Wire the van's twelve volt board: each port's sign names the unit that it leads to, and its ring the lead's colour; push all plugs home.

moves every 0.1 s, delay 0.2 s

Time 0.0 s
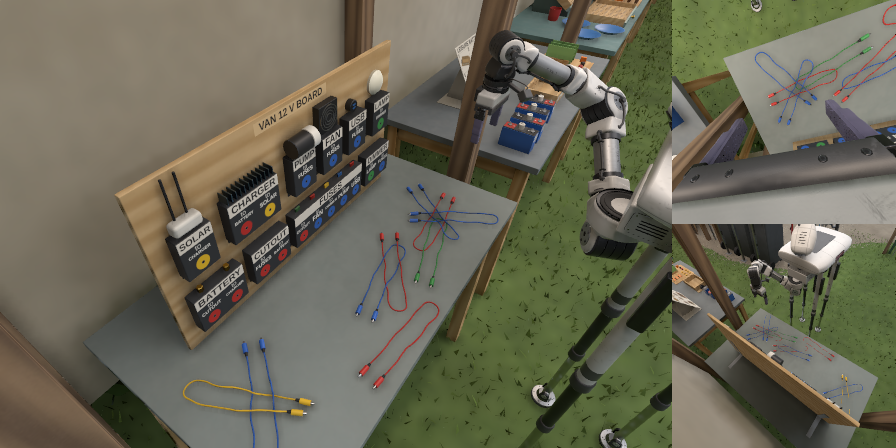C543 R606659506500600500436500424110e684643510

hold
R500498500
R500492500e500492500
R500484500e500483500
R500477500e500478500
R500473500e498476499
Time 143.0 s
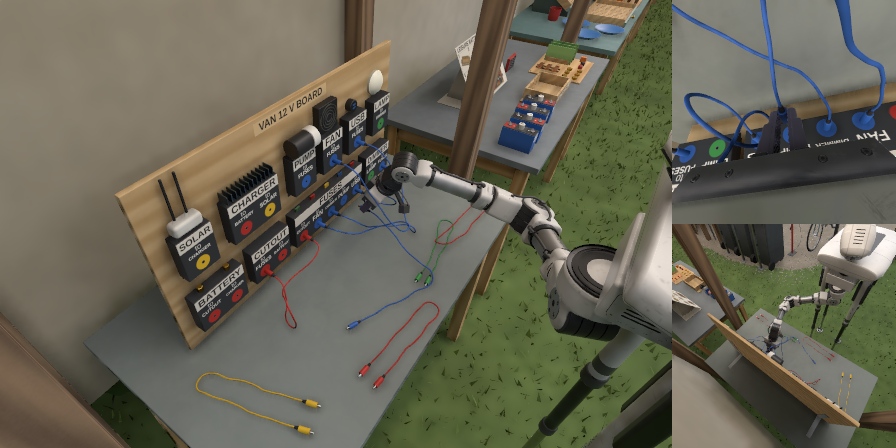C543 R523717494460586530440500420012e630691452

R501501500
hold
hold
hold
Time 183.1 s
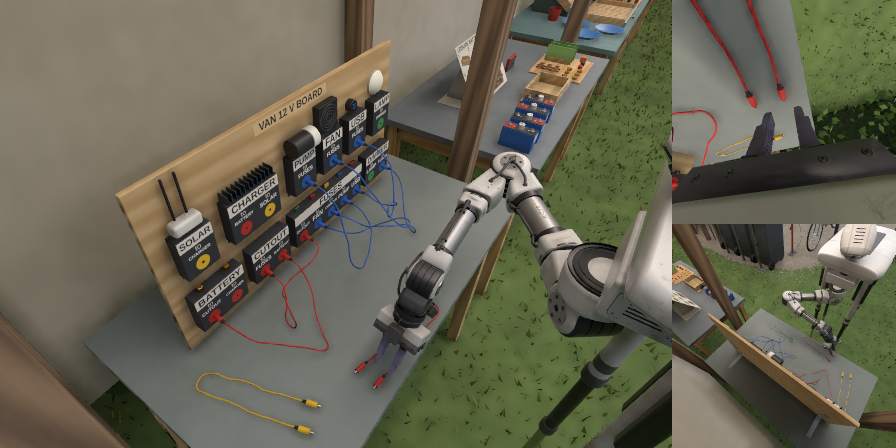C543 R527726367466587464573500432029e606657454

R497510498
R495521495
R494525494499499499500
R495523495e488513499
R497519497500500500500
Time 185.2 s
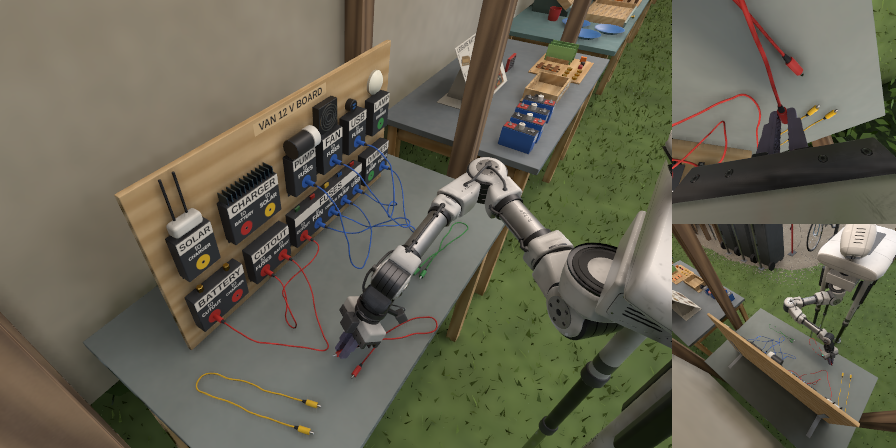C543 R496724379453587485530499405011e587658450

R442489529501531501500e462495481
R446490527500530500500e460496477
R451490524500530500500e462494475
R463491515501531501500
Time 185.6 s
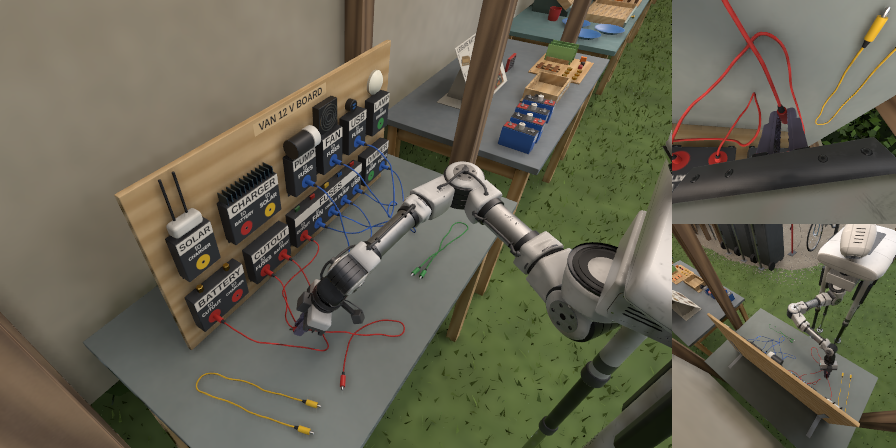C543 R471719392452587507485499401011e571656442

R474493508501530501500
R477498510501523500500
R476504516501515500500
R482505513501508500500e487502488
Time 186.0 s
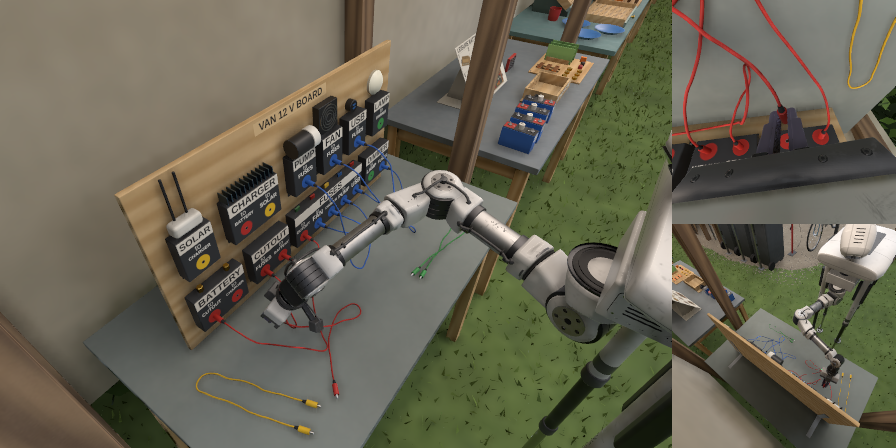C543 R458716397458587526446500416011e557655432

R491502506500504500500
hold
hold
hold
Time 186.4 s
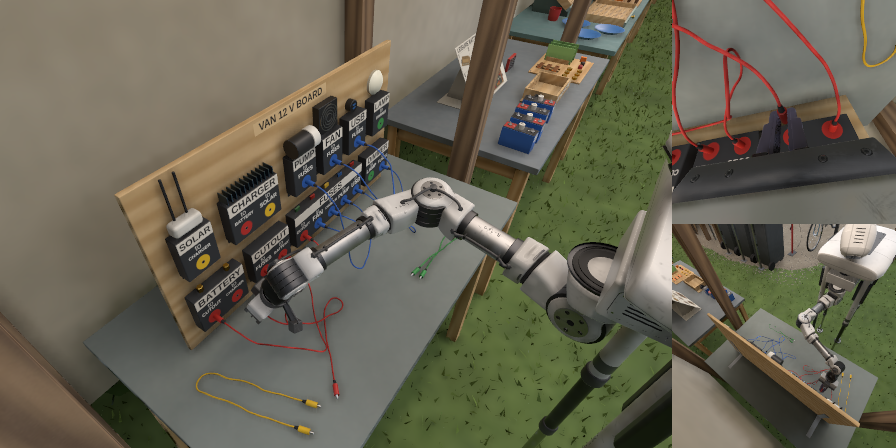C543 R453718401461587530439500420011e554656428

hold
R493500506
R485500511
R482500512
R483500511
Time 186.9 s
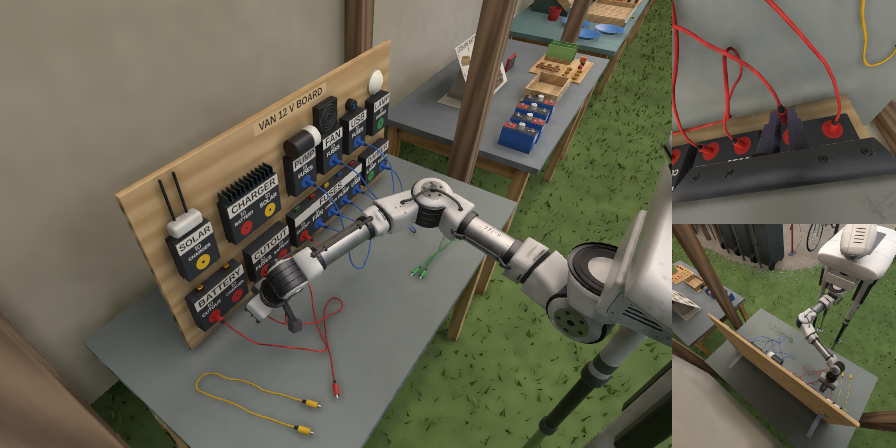C543 R451718403461587530440500420011e553657427

R487499510
R490499507
R492500506
R493500505e497497496
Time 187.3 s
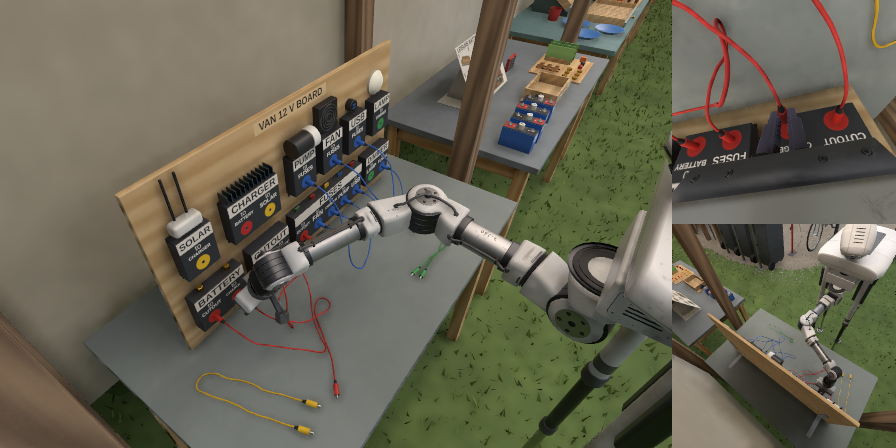C543 R445718408461587530440500420011e550659425

R493500505e499497497
R494499504
R494501504
R493500505
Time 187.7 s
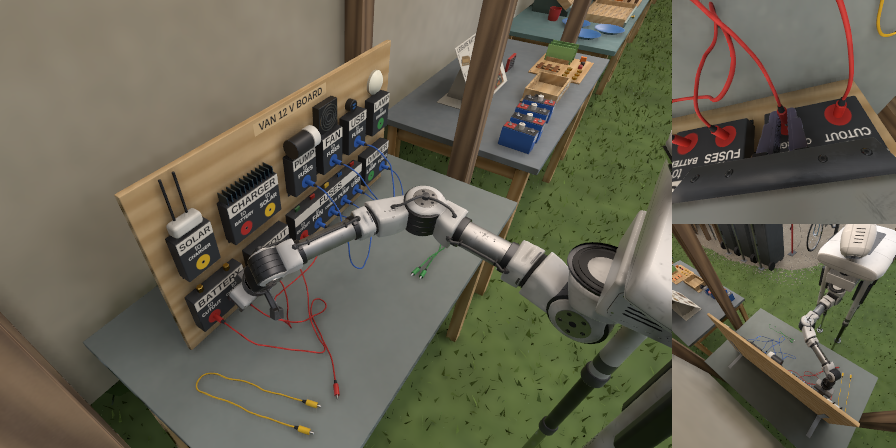C543 R442718410461587530440500420011e549659423

R492501506
R491501507
R492501506
R494501504501500502500
